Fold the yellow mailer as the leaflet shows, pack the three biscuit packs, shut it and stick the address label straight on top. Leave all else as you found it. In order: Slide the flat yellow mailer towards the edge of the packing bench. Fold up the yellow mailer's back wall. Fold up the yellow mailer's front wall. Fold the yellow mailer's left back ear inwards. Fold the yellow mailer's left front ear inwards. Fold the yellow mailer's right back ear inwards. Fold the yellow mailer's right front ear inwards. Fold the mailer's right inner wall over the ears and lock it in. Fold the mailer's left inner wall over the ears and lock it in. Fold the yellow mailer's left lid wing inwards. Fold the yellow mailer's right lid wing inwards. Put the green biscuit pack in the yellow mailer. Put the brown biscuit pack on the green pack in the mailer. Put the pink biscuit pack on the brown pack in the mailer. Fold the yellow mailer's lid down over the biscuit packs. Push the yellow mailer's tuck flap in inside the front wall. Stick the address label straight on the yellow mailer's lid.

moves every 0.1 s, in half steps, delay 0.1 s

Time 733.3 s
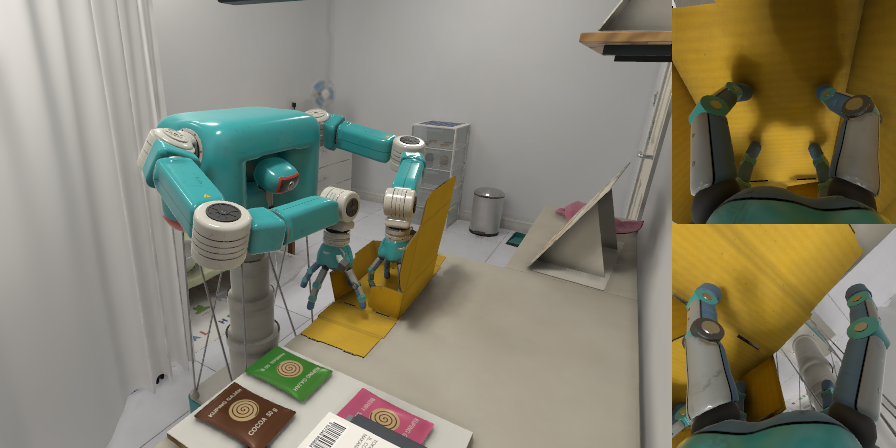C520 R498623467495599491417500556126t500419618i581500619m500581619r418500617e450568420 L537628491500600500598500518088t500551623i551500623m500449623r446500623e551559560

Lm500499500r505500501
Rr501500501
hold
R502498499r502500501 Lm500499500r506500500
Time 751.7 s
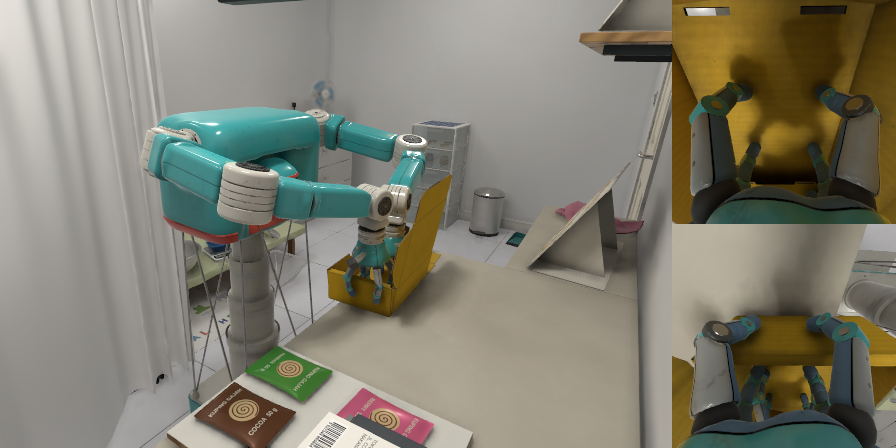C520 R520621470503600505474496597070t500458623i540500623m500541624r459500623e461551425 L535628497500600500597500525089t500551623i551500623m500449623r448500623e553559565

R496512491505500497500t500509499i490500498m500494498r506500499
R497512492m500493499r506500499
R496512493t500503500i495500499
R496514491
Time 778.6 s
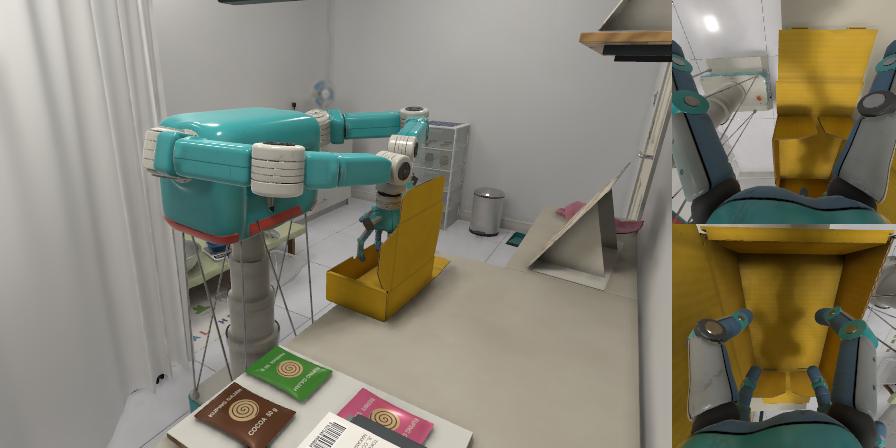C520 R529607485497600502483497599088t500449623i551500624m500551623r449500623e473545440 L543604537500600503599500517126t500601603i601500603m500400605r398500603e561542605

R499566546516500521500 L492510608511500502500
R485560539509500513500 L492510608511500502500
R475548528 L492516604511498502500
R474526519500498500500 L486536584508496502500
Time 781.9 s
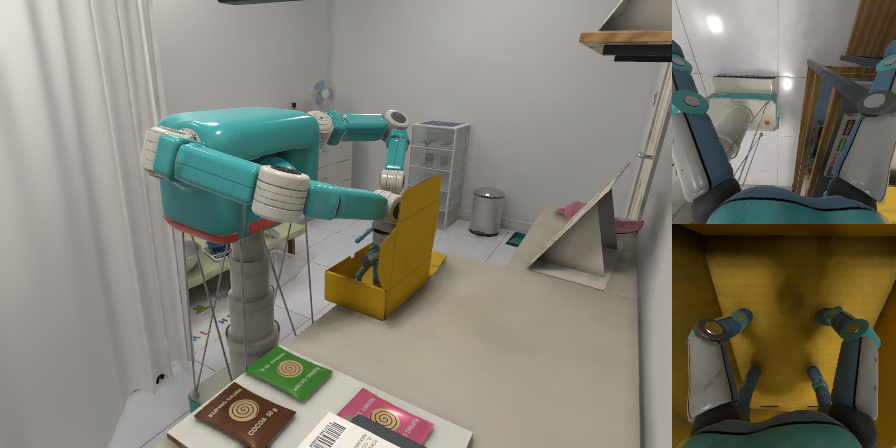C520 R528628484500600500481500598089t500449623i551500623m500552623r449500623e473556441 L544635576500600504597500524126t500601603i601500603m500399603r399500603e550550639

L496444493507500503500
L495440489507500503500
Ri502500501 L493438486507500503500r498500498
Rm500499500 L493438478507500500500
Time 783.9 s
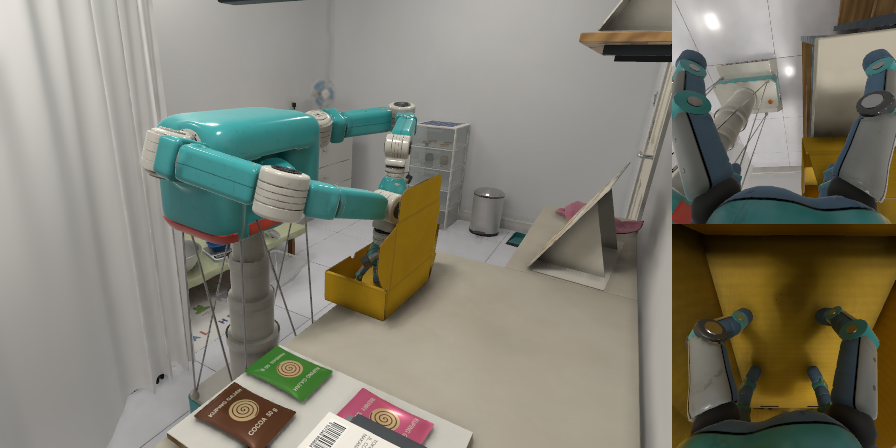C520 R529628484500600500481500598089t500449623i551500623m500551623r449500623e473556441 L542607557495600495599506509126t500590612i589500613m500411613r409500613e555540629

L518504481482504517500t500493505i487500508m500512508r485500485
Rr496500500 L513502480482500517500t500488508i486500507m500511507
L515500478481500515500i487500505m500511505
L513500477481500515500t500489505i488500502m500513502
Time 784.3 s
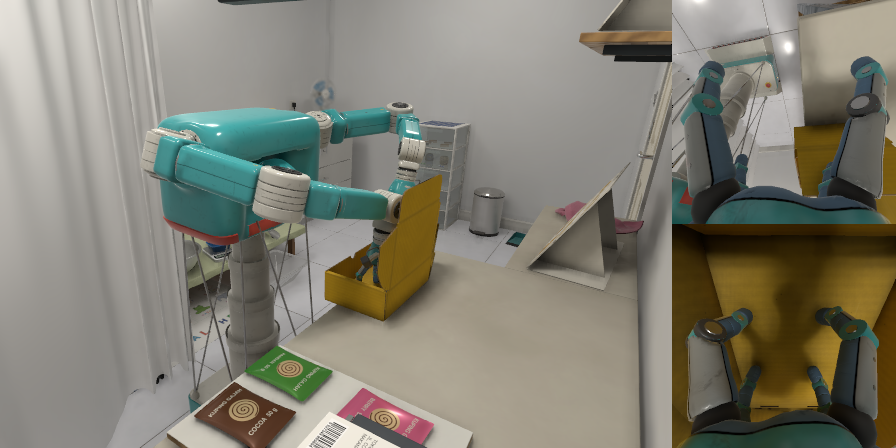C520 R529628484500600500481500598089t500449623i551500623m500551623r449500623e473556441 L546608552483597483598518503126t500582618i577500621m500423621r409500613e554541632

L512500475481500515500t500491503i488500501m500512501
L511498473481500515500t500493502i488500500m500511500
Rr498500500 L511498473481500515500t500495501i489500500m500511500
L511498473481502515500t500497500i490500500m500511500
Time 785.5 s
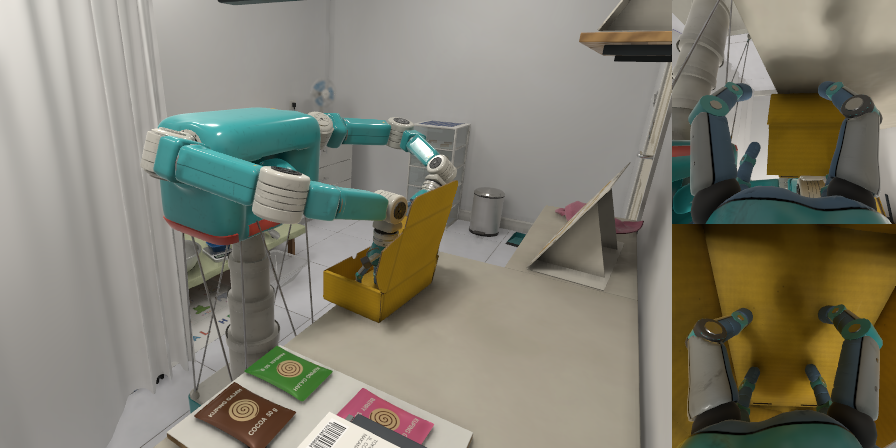C520 R529628484500600500482500598085t500449623i554500623m500547623r447500623e473556441 L555610538454572448586550491093t500554624i552500623m500448624r403500608e554555631

Rm500509501r503500501 L503500476481488515500t500503501i490500500m500509500r499500499
Ri496500501m500509500 L505500475483488514500t500497501i484500499m500515499r504500504
Ri495500501m500509500r504500500 L505498475484490513500t500493500m500514499
L492490469489494509500t500492499r507500506
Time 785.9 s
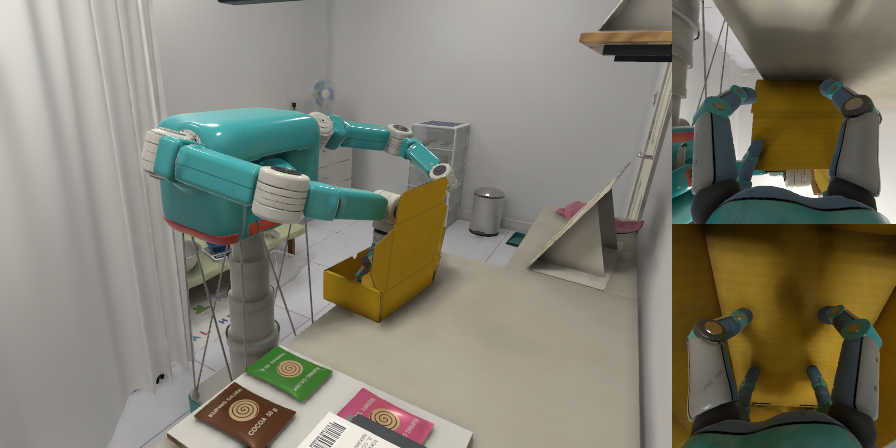C520 R529628484500600500482500598088t500449623i553500623m500550623r446500623e473556441 L556610533452559435582557491087t500556624i543500623m500456623r401500606e553561632

Rr505500500 L477480462t500494499r508500506
Rt500503500i492500501m500495501r507500501 L469476456505500497500t500498499i497500499r505500503
Rt500509500i485500500m500486500r513500500 L466474453513498491500t500499499i505500500m500492501r504500502
Rt500514499i478500499m500478499r520500499 L466476453522498486500t500497500i495500499m500499500r506500503
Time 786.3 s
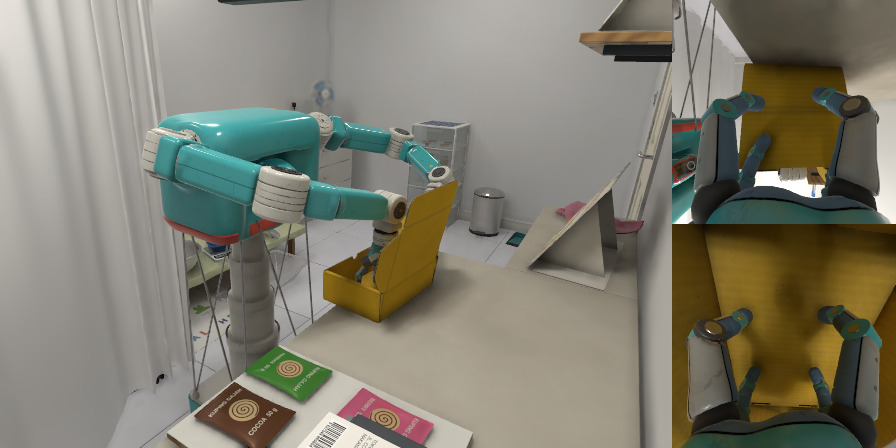C520 R529628484500600500481500598092t500449623i553500623m500555623r448500623e473556441 L553607526452555432580559491065t500547624i535500622m500469622r410500613e554562628

Rm500479499 L470482455528500481500t500494500i492500499m500501500r508500504
Rt500505499i489500499m500487499r510500499 L474490460533500478500t500494500i500500501m500491502r510500505
Rt500498500i500500501m500498500r498500500 L475502466537498476500t500507500i518500502m500478503r539500508
Rt500495501i507500501m500504501r492500501 L480514470537498476500t500509500i520500501m500472503r543500506
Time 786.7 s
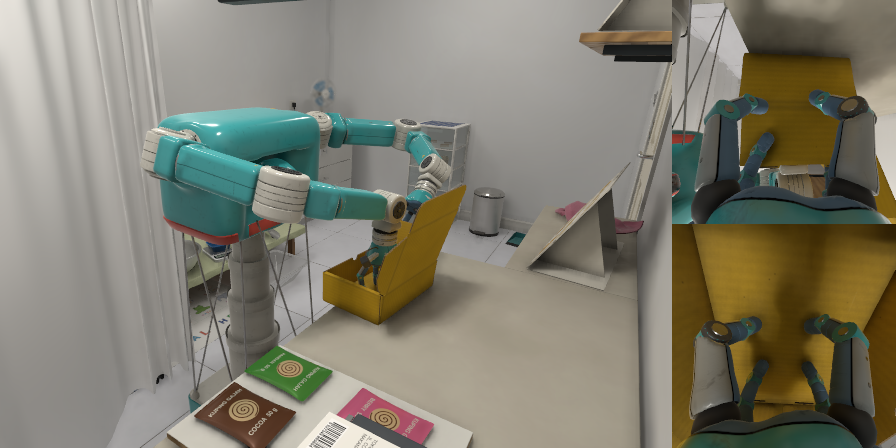C520 R528629485500600500481500598065t500460623i536500622m500539622r465500622e473556441 L547604517460572444587548500055t500542623i531500622m500474620r415500616e559552618

Rt500494500i509500501m500508501r490500501 L484526475540496476500i515500500m500466502r545500504
Rt500495500i510500501m500509501r491500501 L490542478542494477500m500463502r543500503
Rt500496500i509500501m500510501r492500501 L495558482544492476500m500460500r545500502
Rt500497500i512500501m500512501r491500501 L501570487544488476500m500460500r547500501
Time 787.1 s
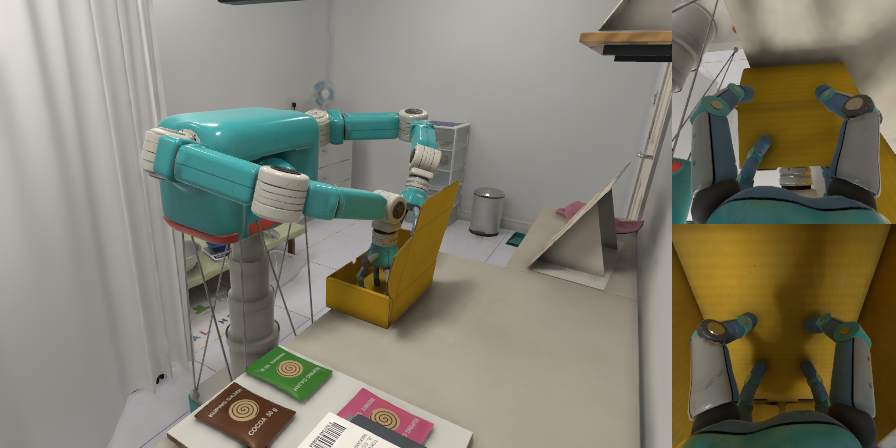C520 R528629484501600500481500598072t500454623i539500622m500539622r459500622e473556441 L544604512475590463595529506071t500551623i550500623m500467618r427500617e561543602

Rt500496500i515500501m500514501r491500500 L507574493546486475500m500459501r549500501
R502500499500500500500i515500501m500514500r493500500 L503500501500500500500t500499500m500465499r549500497
Ri517500501m500514500 Lm500467499r552500496
Ri514500500m500508500r497500500 Lm500480498r553500495
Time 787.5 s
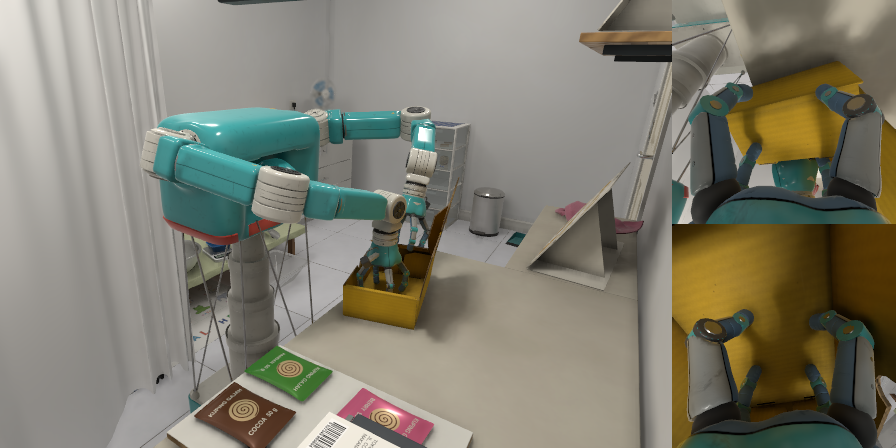C520 R529628485501600500481500598087t500450623i546500623m500550623r449500623e473556441 L544607510480595477597522508098t500553623i551500623m500442620r435500620e561541593

Rm500499500 Lm500499501
R498502501m500495500r499500500 Lt500492501m500510504
Ri497500500r500500501 Lt500495501i499500500m500511505r533500497
Ri493500500r501500501 Lt500492501i494500500m500515507r514500501
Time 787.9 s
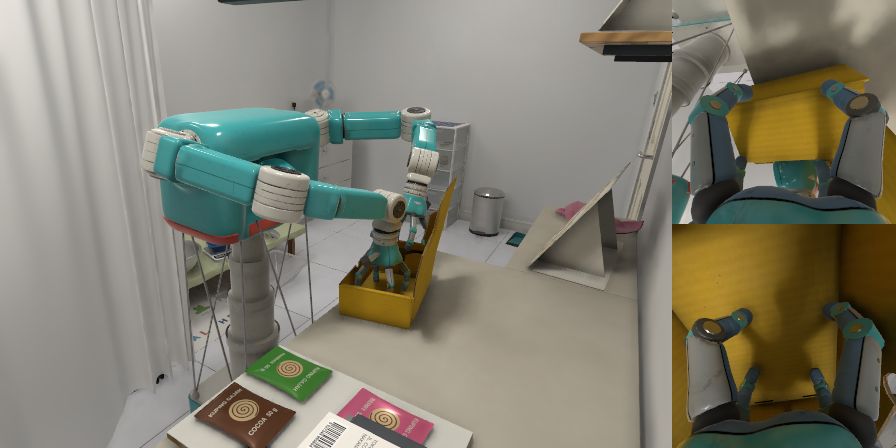C520 R529628484501600500481500598092t500449623i559500623m500555623r446500623e473556441 L544607510479595477597524509123t500558623i551500623m500422617r449500622e561542593

Ri492500500m500498500 Lt500487501i488500500m500521508
R500500500498498508500i492500500r502500500 Lt500484501i485500499m500525508r514500500
R502500499496494519500i493500500r502500500 Lm500524507
R501500494496484519500i497500500r503500500 Lm500523506
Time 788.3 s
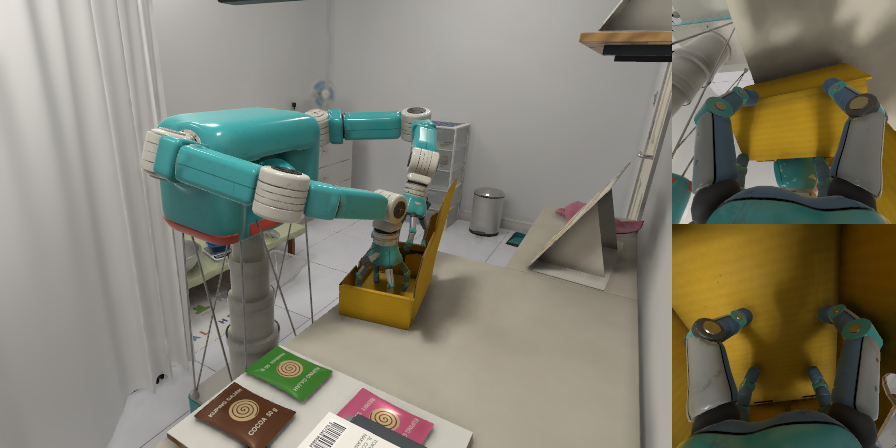C520 R529628484499600500481500598090t500449623i553500623m500552623r446500623e474556441 L544607510478595477597524509122t500560623i541500623m500425619r448500623e561542593

R501502490497472514500i500500501r503500501 Lt500485500m499523506
R500504486498466508500
R501506487499464506500i501500500
R501506487498462504500r503500501 L504504499m499522506r517501499
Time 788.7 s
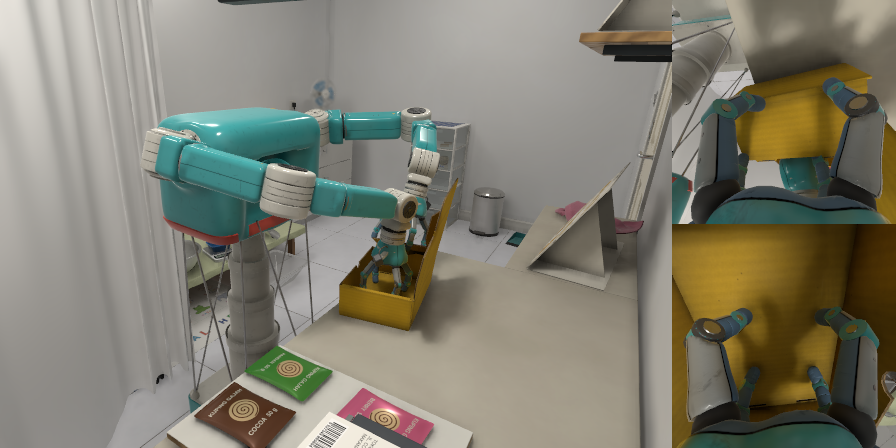C520 R530627482491600497465500594089t500449623i551500623m500552623r447500622e476556445 L544607510478595477596525509121t500560623i535500622m500425619r447500623e561542593

R503506486498462504500 Lm498522506r517501499
R504506488498462504500r504500501 Lm500525506
R504506488499462503500
R501508490505472497500r504500502
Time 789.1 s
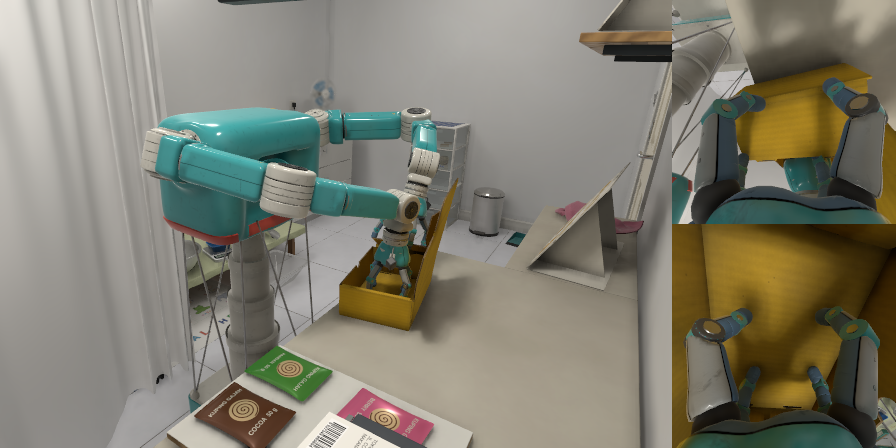C520 R532627479493600494441501581089t500449623i551500623m500552623r448500623e476555445 L544607510478595477596525509121t500560623i535500622m500425619r447500623e561542593

R496512493513486487500
R494508494517500482500
R494500494515508483500
R500500493511518488500i501500501r500500499
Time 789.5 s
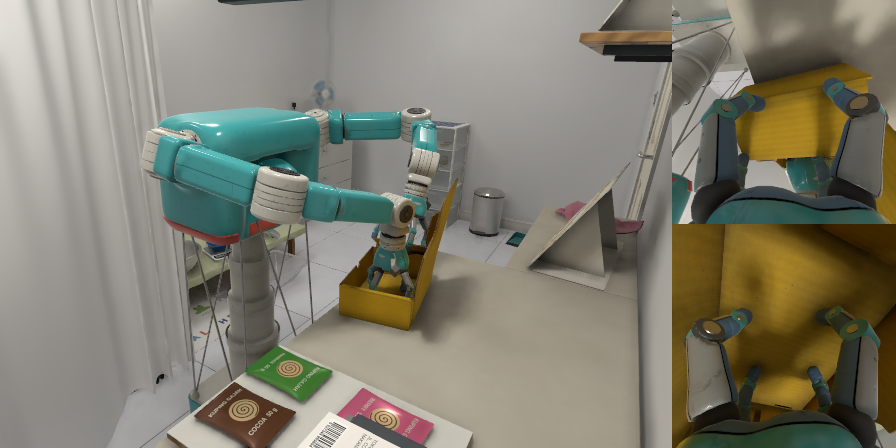C520 R532628478503600502433501574089t500449623i550500622m500552623r450500624e472556439 L544607510478595477596525509121t500560623i535500622m500425619r447500623e561542593

R503502491507530496500r498500499
R507506488502536499500
R507506488500536500500i502500501
R503514491497528507500
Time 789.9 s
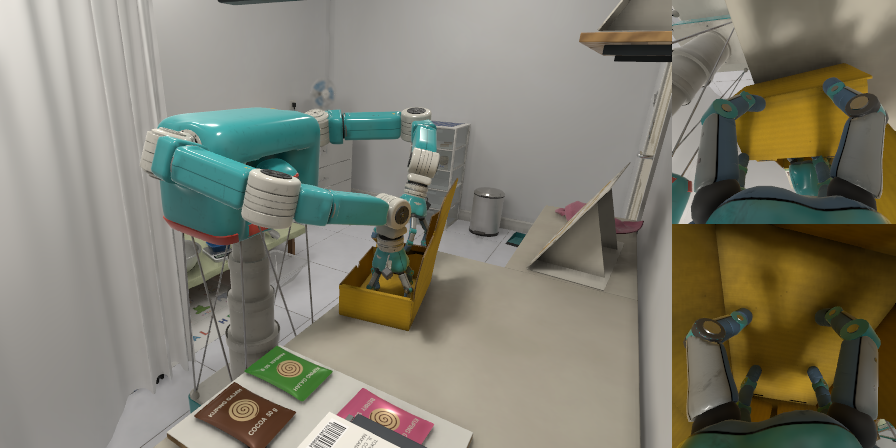C520 R533627476508600504447500585089t500449623i550500623m500551623r450500624e469556435 L544608510478595477597525509121t500560623i535500622m500425619r447500623e561542593

R502524496494518516500
R502526499495508515500
R498522501499504506500i502500502
R494520499
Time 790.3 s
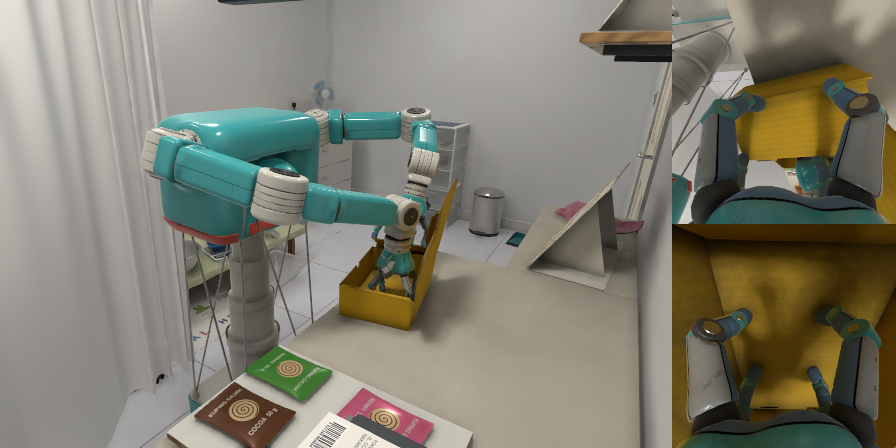C520 R535629475500600500460500592089t500449623i551500623m500552623r450500623e473557440 L544608510478595477596525509121t500560623i535500622m500425619r447500623e561542593

Rr498500501
hold
Rr497500501 L506502498500500493500
Rm500499501 L507500500503504498500
L509500499506508501500
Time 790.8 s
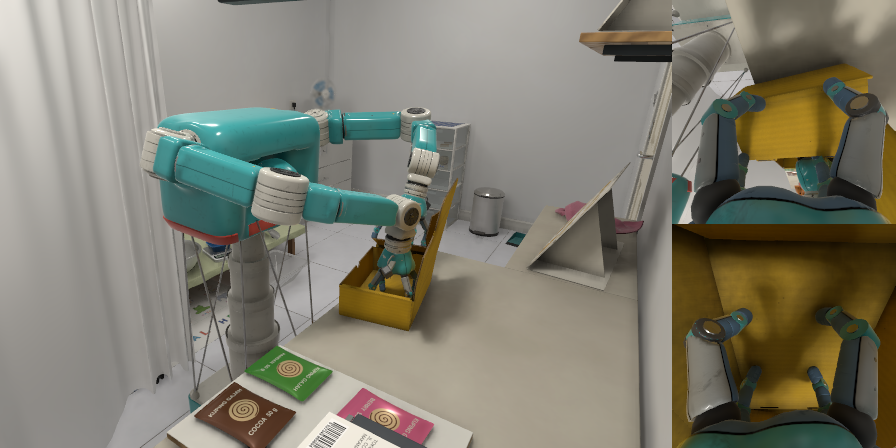C520 R535628475500600500460500592089t500449623i551500623m500552623r450500623e473557441 L544608510478595477596525509121t500560623i535500622m500426620r447500623e561542592

Rr497500501 L509498499506508501500
L509500499504506499500
Rr496500501 L506500498502504499500
Ri502500501
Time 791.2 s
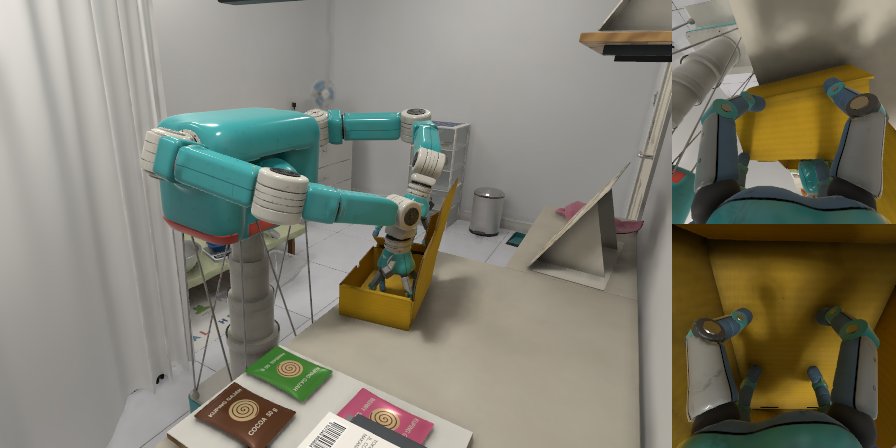C520 R535628475500600500460500592089t500449623i551500623m500551623r450500623e473557440 L544607510473595483596528506120t500560623i535500622m500426620r451500622e561542590

hold
hold
Rr495500500
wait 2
L509498499498502494500i501500501m500523506r511500501
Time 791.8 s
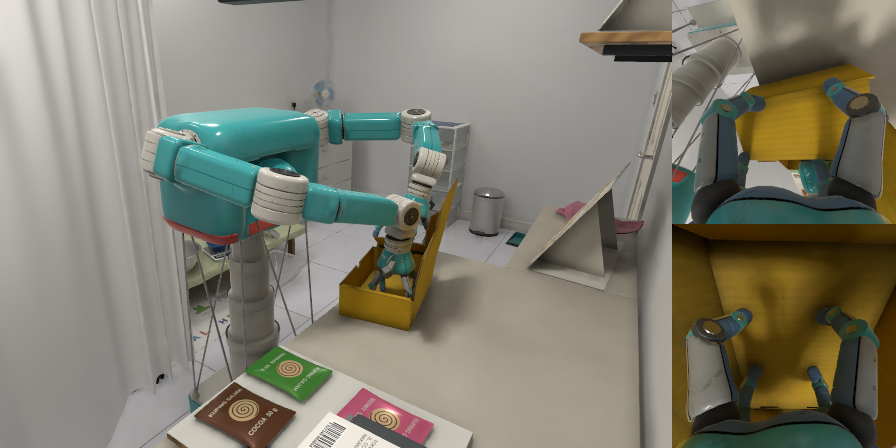C520 R535628474500600500460500592089t500449623i551500623m500551623r450500623e473557440 L544607510473595483596528505120t500560623i535500622m500427620r452500622e561543590

Rr494500500 L512496497496502491500t500491501i510500502m500518505r503500502
Ri503500501 L516494495495502489500t500501501i523500502m500511504r490500502
L516496495497500488500t500510500i529500500m500508503r484500500
L517498493498498489500t500513499r483500498
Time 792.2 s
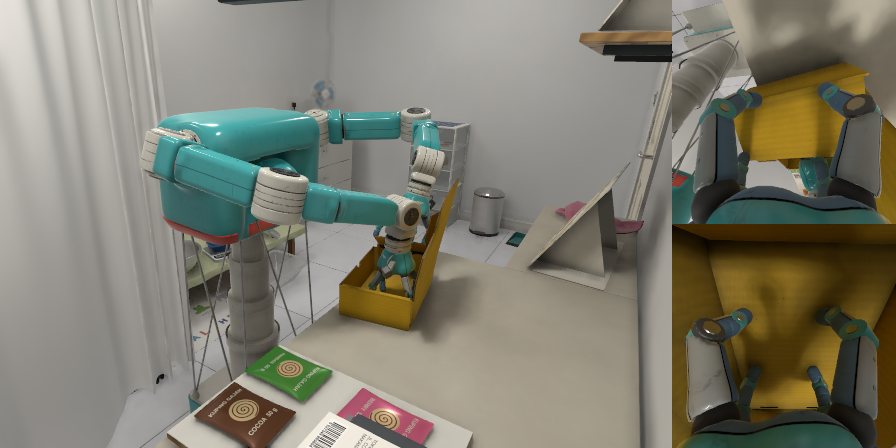C520 R535628474500600500461500592089t500449623i551500623m500551623r449500623e473557440 L545606510476595482597524503115t500554624i544500624m500426620r449500624e561542590

L517496493496496491500t500507499m500512504r489500498
L516494495496496491500m500516505r496500499
Ri504500501 L517494496497496492500m500519506
Lm500522506
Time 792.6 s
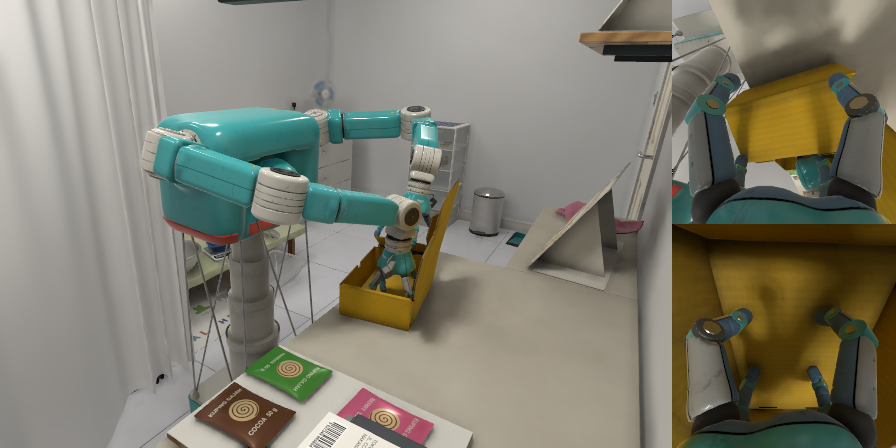C520 R535628474500600500461500592089t500449623i550500623m500551623r447500623e473557441 L547606509482596480598518502126t500566623i565500623m500422619r434500623e561540591

Ri505500501r498500500 L512498497m500524506
R494520502500498500500r499500500 L511498498501494497500m500526507
Ri506500500 Lm500527506
Rr501500500 L511500498m500528506
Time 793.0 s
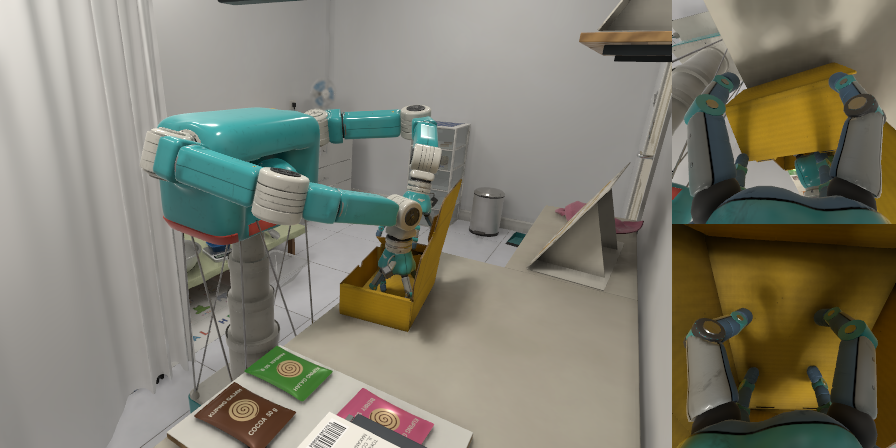C520 R535628474499600500461500592088t500449623i549500623m500551623r445500623e473557441 L547605509484596479598517502126t500566623i566500623m500424620r434500623e561540591

Ri507500500r502500500 Lm500529506
Rm500501500r503500500 L511500498499496496500m500530506
R491520501r503500500 L506494501496492486500m500525504
Ri506500501m500504501r504500501 L504488507492490477500m500519502
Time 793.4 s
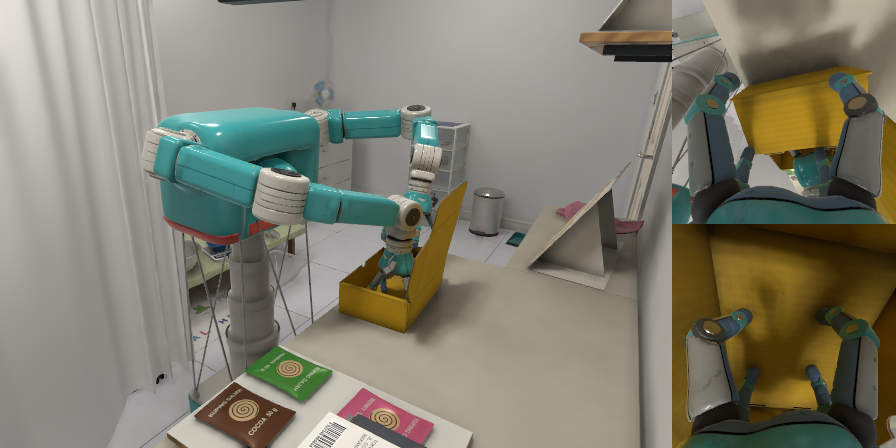C520 R535629474499600500461500592086t500449623i551500623m500548623r446500623e473557441 L548605509484596479599517502115t500566623i566500623m500438624r434500623e561540591

L504486507490488473500m500517502
Rm500505501r505500501 L506488506489486476500m500515502
Rm500506500 L505494508487482487500m500514502
Rm500507500 L505502511485478503500m500513501
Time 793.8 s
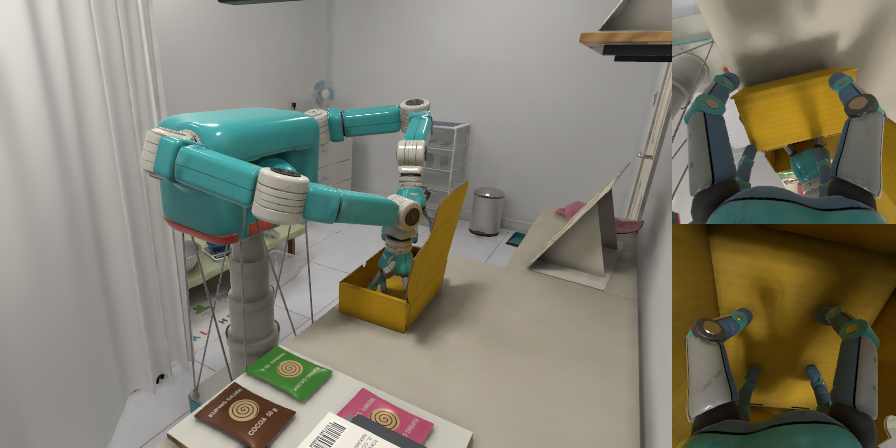C520 R535628474500600500461500592086t500449623i552500623m500548623r446500623e473557441 L548602510501596471600501508113t500566623i566500623m500439625r434500623e561535594

Rm500507500r505500500 L505510511483478511500m500512501
Rm500506500 L505512511483478514500m500510501
Rr506500500 L502512511485478514500m500509501
L503512508491482515500m500508501
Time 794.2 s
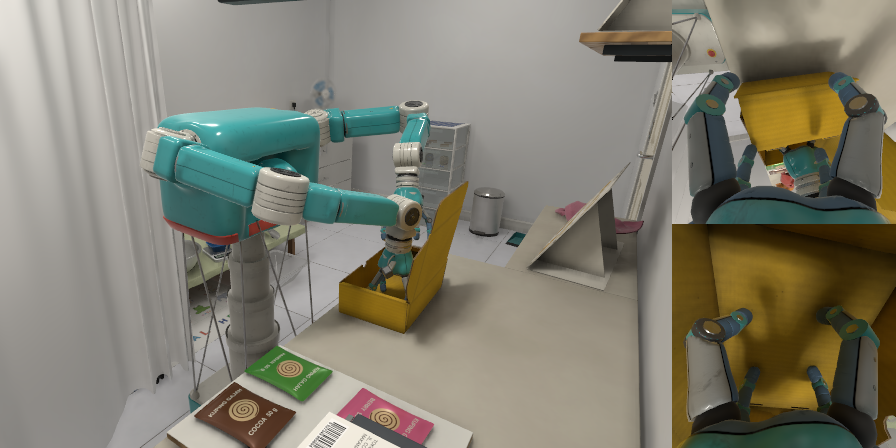C520 R535628474500600500460500592088t500449623i552500623m500551623r447500623e473557441 L547604513500592460597509521113t500566623i566500623m500440625r434500623e561538602

Ri504500500m500506500r506500501e496512498 L503514505502488521500m500506501e499508510
L504514502508494523500m500505501
L503510501512496526500m500504501
L501504502514498524500m500502501
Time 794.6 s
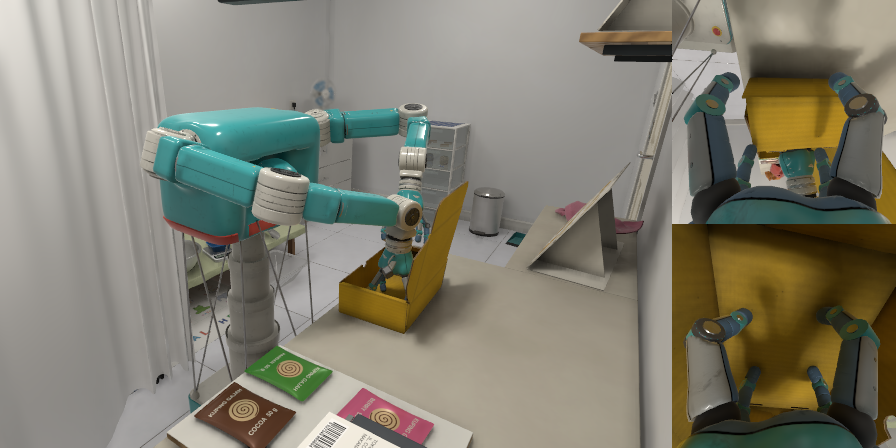C520 R535628474500600500460500592089t500449623i552500623m500551623r448500623e473557441 L546606514489590459593524528112t500566623i566500623m500440624r434500623e561540605

L501500502510498515500m500501500
Rm500504500 L503500501503498505500m500499500
Ri503500501r505500501 Lm500498499
Rm500503500 Lm500496499
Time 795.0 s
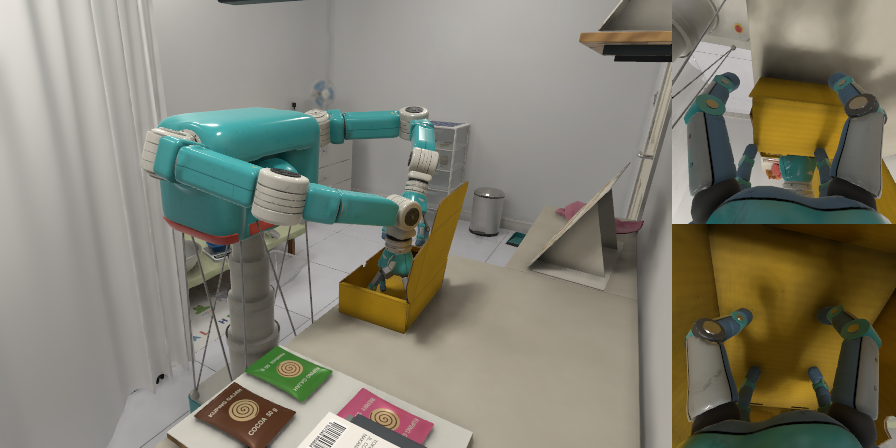C520 R535628474500600500460500592091t500449623i553500623m500553623r449500623e473557440 L546607514478591464589533530112t500566623i566500623m500441625r434500623e561542603

Ri502500501 Lm500496499
Rm500502500 L499498498m500495499
L499496498499500506500t500490500i492500500m500498499r509500500
Ri501500501m500501500 L501496497498502516500t500487500i488500500m500498499r513500500
L504498495496504519500t500488500i488500500r513500500
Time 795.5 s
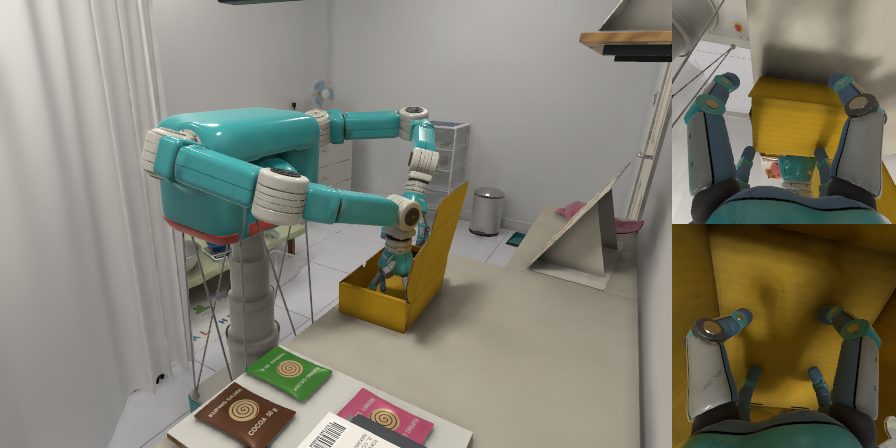C520 R535628474500600500460500592091t500449623i553500623m500553623r449500623e473557440 L546607514477590463589535530114t500564623i564500623m500436624r435500623e561542604

Rm500501500 L504500492490504518500t500497500i499500500m500502500r502500500
Rm500499500 L503502491486502512500t500496501i489500501m500517502r513500501
L503504491483502507500t500484500i471500498m500536499r530500498
Ri500500501 L502506489482502505500t500470495i453500488m500551489r546500488
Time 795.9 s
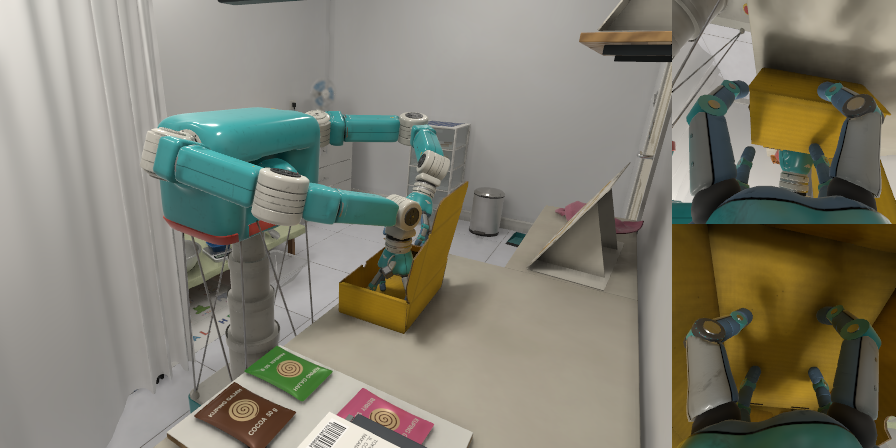C520 R535628475500600500460500592091t500449623i553500623m500553623r449500623e473557440 L547607513466584458585547525101t500554623i555500624m500440624r446500623e561547605

L502506489481502503500t500467491i455500482m500547483r546500483
Rm500498500 L502506489481502500500t500513500i521500501m500482500r478500501
L502506492482502498500t500528503m500461507r462500508
Ri499500501m500497500 L498508494481502493500t500531504m500449507r457500509
